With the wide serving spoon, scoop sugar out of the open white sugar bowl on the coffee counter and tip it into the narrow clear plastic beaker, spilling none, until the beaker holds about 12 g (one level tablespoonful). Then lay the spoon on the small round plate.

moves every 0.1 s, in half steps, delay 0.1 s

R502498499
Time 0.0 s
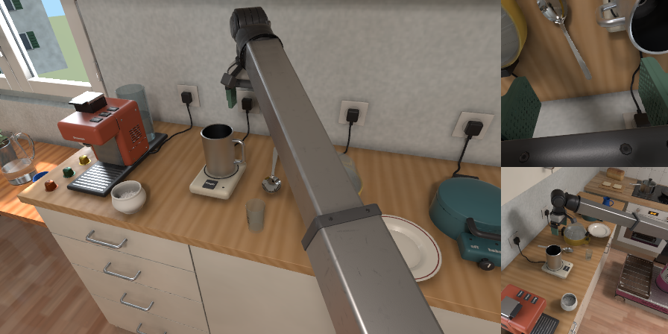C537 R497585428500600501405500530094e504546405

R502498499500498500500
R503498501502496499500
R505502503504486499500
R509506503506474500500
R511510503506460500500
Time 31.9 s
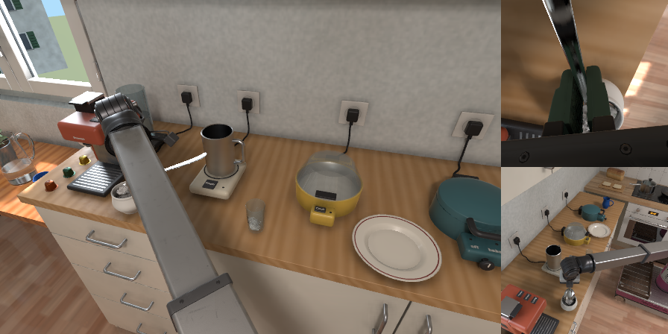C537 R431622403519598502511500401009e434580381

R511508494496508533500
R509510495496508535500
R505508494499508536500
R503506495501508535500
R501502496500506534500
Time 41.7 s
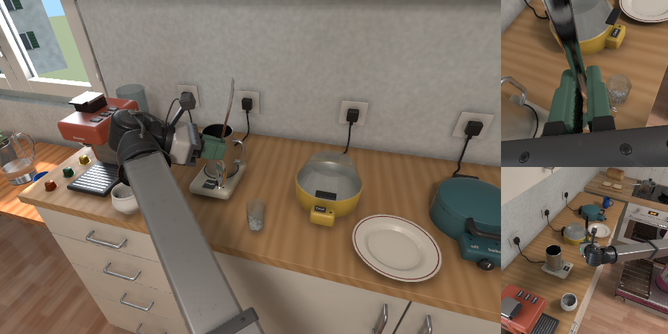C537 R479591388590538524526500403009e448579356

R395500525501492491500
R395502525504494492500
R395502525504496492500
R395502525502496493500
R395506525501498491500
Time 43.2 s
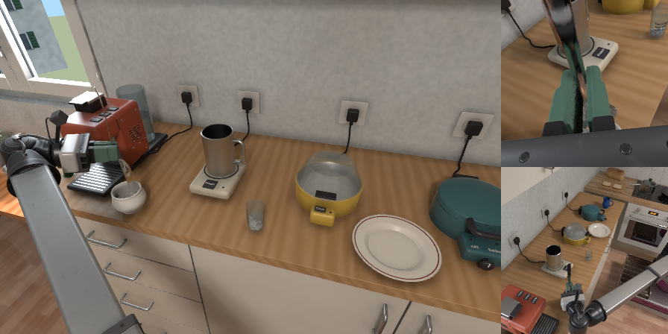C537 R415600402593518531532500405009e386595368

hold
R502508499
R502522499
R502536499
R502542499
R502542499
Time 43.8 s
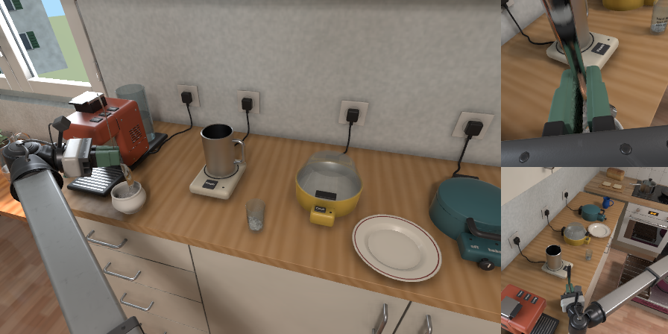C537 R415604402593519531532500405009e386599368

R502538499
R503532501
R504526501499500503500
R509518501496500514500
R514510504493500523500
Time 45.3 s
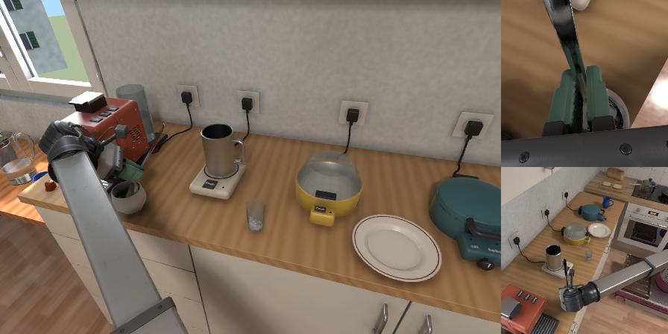C537 R423621405565573521531500405009e406590375

R508510499492506528500
R508506499493508525500
R508502498495508523500
R508500498495508523500
R510494497495510523500
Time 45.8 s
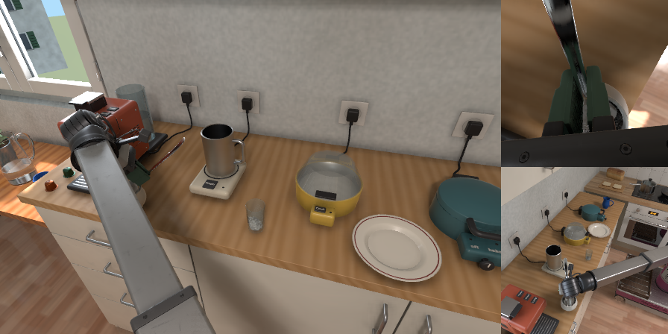C537 R425625404546588512525500403009e417587379

R511490496496510520500
R513488496497508516500
R514486498498508513500
R514486498497508511500
R514488498497508511500
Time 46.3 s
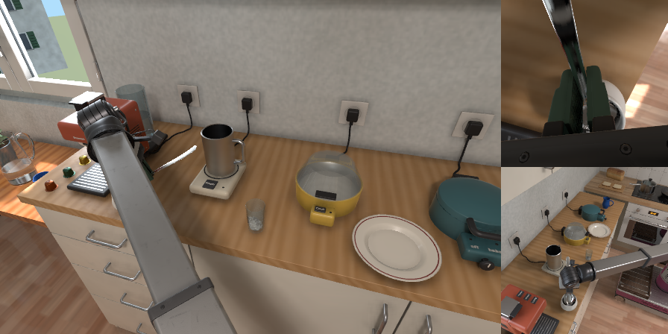C537 R427623404531595506517500402009e426582381

R516492497498508513500
R518494496497508518500
R518498496497508524500
R516502497498508528500
R511506494498508532500
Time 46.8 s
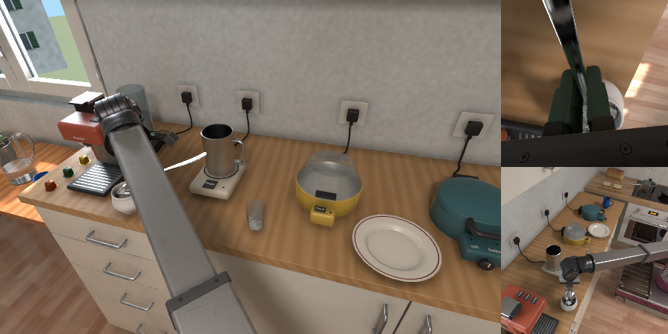C537 R431622403517599501510500401009e436580382

R509508495498508534500
R509508495498508534500
R505508494498506534500
R503504495498506534500
R501502496500506532500
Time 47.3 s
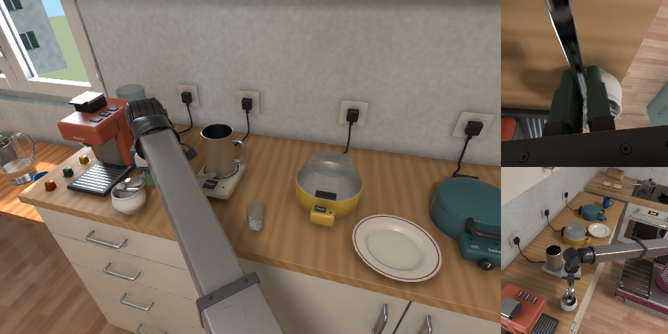C537 R433625402487599500503500400009e451582380

R499498496500506532500
R497494497500506532500
R497492497500504527500
R497494497500504519500
R497496499501502510500
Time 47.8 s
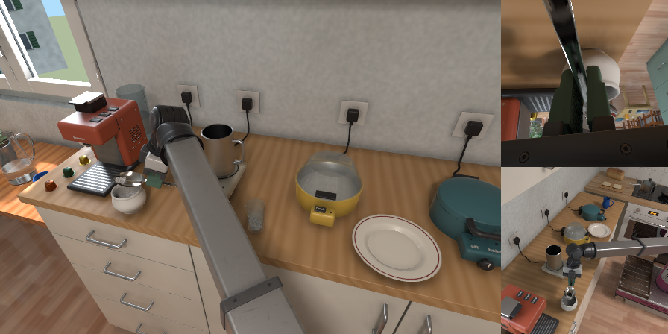C537 R432625401460592501498500400009e462586379

hold
R502496499
hold
hold
hold
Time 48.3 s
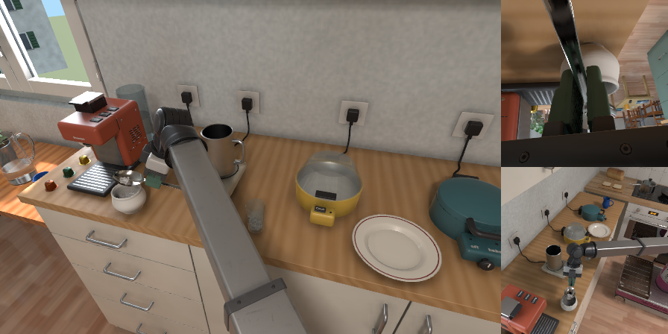C537 R431625400456590501497500400009e464587378

hold
R507492502499498492500
R512488505498494482500
R514484506500492473500
R515482508502490466500
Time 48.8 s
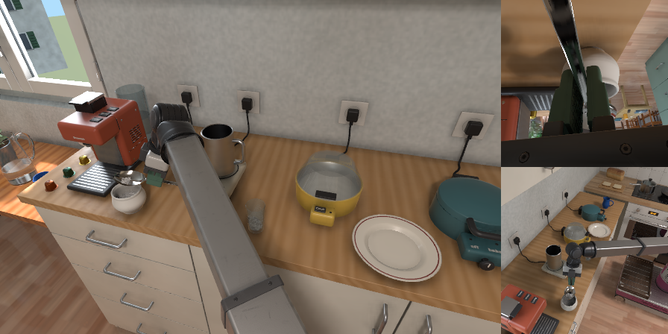C537 R433624401464593500500500400009e462585379

R515480508501490462500
R513478508501490462500
R507478508503490463500
R502478508505488463500
R501478508505490463500
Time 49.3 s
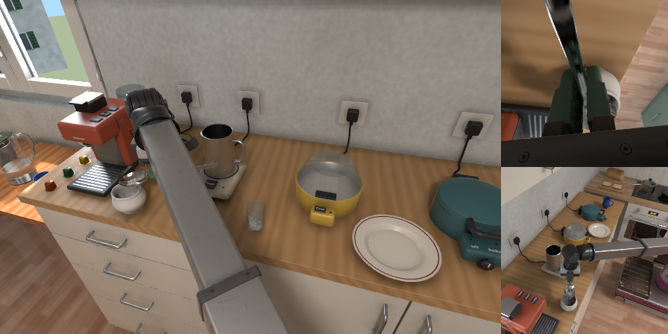C537 R435619403497600500509500400009e450577382

R499476509505490463500
R494478506505490463500
R491478505505490463500
R489476506507490464500
R487474504507490464500
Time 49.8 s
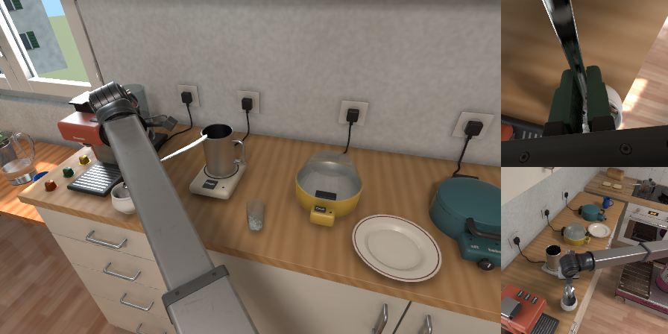C537 R434614405531595506519500402009e433574382

R486476502507490464500
R484476501507492464500
R481478500509492463500
R481478500511492463500
R480478496511492463500
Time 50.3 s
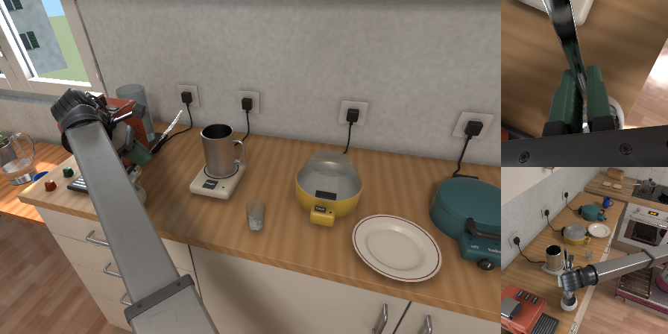C537 R429609406560579516526500404009e416576379

R480478496511496463500
R477482495512496465500
R475484493512496465500
R477486493511498463500
R479488492510498465500
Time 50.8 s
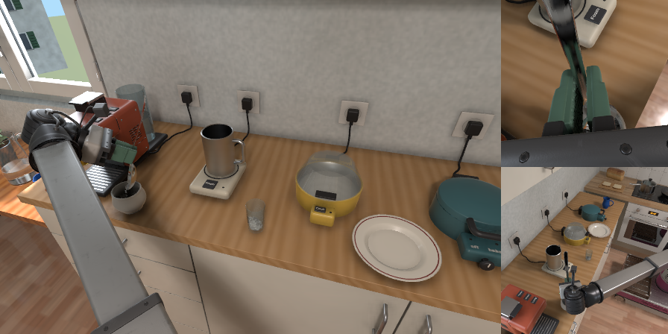C537 R422605404581552526531500405009e400583373

R486492496508498479500
hold
hold
hold
R492500496503500484500
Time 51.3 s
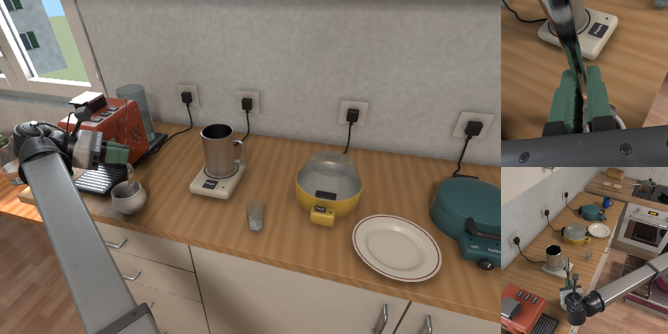C537 R420604404587540529531500405009e393589371

R481500493509500470500
R474504491512500465500
R478506490511498467500
R485520492509498474500
R492528496505500484500
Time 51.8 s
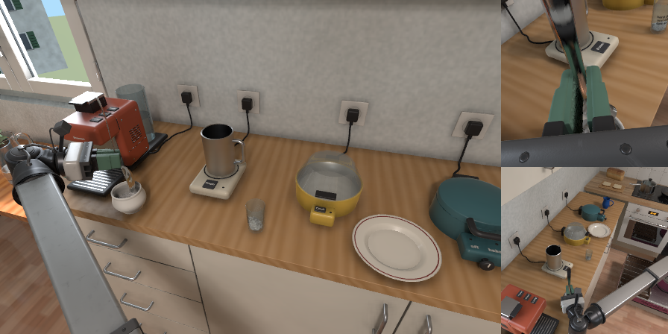C537 R414606402594514532532500405009e386601368

R497530499504500492500
R499532498503500495500
R502528499500500500500
R505524503497500505500
R512514505495500516500
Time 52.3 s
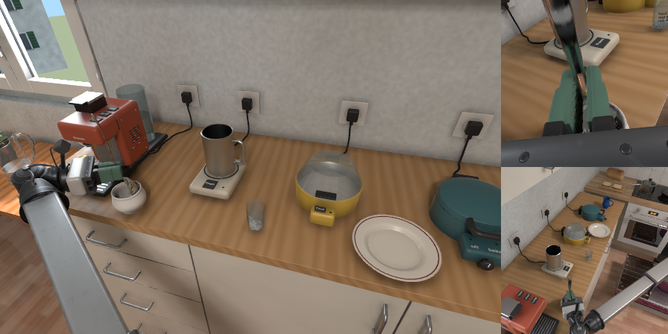C537 R413614401594509532532500405009e384613367

R518506505490500528500
R521502506488500535500
R521502506489502537500
R521504506489502537500
R518504505487500538500
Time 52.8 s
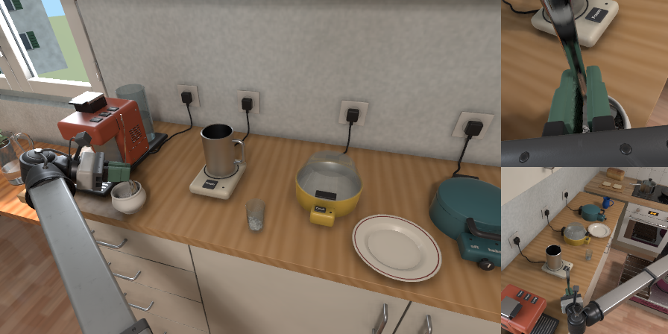C537 R418617403588536529531500405009e390604369

R518506505487498538500
R518510505489500537500
R519512507488500535500
R516512505486500536500
R514512504488502535500
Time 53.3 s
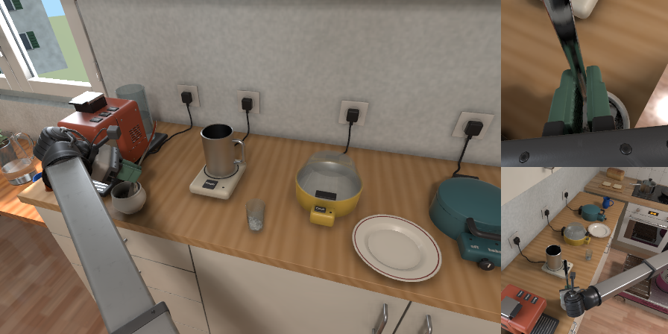C537 R422620404571566524532500405009e401593373

R513512502489504533500
R511512501491506530500
R510510499492508528500
R510506497493508525500
R508502498493508525500
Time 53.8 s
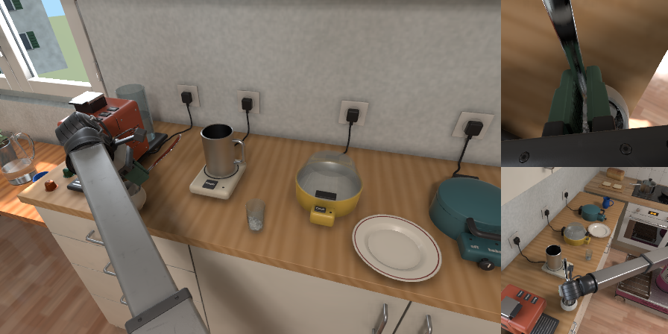C537 R425624405550585514527500404009e413588378

R508498498493510525500
R510492497495510523500
R511488496495510518500
R513486496496508514500
R516486497497508511500
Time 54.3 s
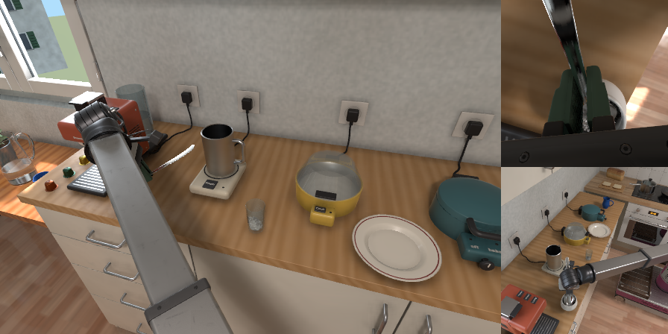C537 R427624404533594506519500402009e423584380

R516486497499508511500
R516488497499510515500
R518492496497508518500
R518498498497508522500
R516502497498508526500
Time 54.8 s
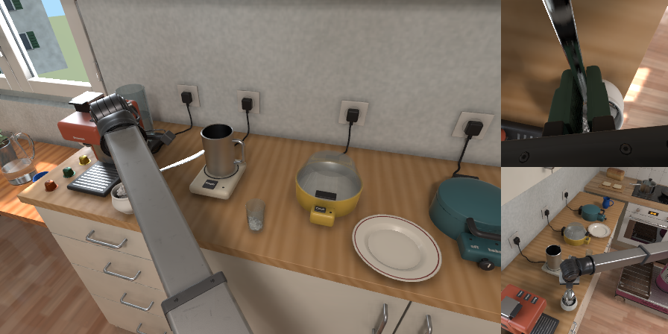C537 R430622403522597502512500401009e432580381

R513504496498508532500
R511508494498508534500
R509508495498508534500
R505508494498508534500
R503506495499506536500
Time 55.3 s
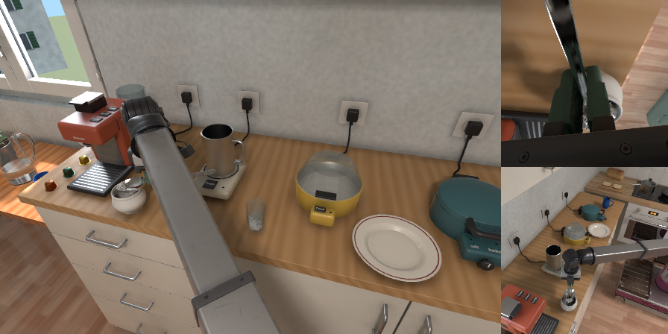C537 R433624402492600500504500400009e447581381

R501504496499506536500
R498498494500506534500
R496494495500506532500
R497492497500504527500
R497494499500504521500
